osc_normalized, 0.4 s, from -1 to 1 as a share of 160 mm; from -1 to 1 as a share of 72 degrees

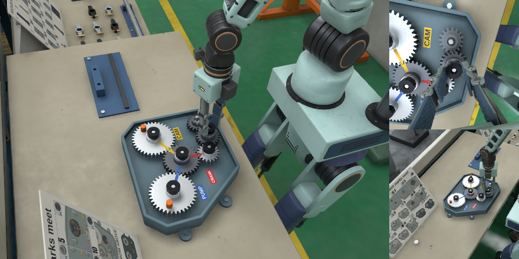R 299 -32 101, 0 0 -100, -91 -41 1, 31. Base. Camera 605 551 828, -27 -60 -75, -94 34 7

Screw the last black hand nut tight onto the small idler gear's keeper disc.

[0.000, 0.000, 0.000, 0.000, 0.000, 0.000, 0.33, 0.000, 0.000, 0.000]
